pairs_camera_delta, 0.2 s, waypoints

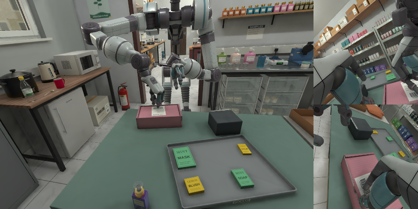R -5 -5 882, -5 83 56, 65 45 -61, 5, tips 21 40 153, 24 75 154, 8 55 93. L 129 -122 902, 4 97 -23, -20 23 95, 30, tips 21 -23 153, 22 -93 155, 8 -54 93. Base. Camera 479, -7 -89 -45

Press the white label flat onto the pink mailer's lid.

R: position x=+0 y=+2 z=+2 rotation rx=+0.3 ry=-0.2 rz=+0.2 grip=+3 thumb thumb_x=-1 thumb_y=+0 thumb_z=+0 index index_x=-1 index_y=+6 index_z=+2 middle middle_x=+0 middle_y=+0 middle_z=+0 | L: position x=+0 y=+0 z=+0 rotation rx=-0.2 ry=+0.0 rz=+0.2 grip=-1 thumb thumb_x=+0 thumb_y=+0 thumb_z=+0 index index_x=-1 index_y=+1 index_z=+0 middle middle_x=+0 middle_y=+0 middle_z=+0 | base forward=+0 left=+0 turn_left=+0.0
